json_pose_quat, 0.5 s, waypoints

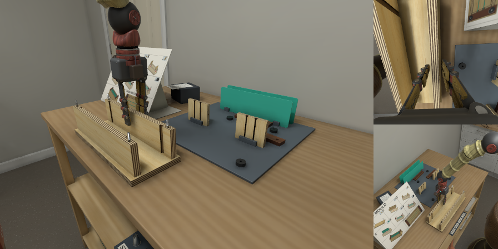R 560 158 83, -1 2 -100, 100 4 -1, 36. Base. Camera 284 -418 325, 59 70 -40, 76 -65 -1
{"arm": {"position": [0.560, 0.158, 0.083], "rotation": [0.011, -0.691, -0.722, -0.006], "gripper": 0.036}, "base": [0.000, 0.000, 0.000]}

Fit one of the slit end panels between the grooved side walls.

{"arm": {"position": [0.564, 0.157, 0.138]}}
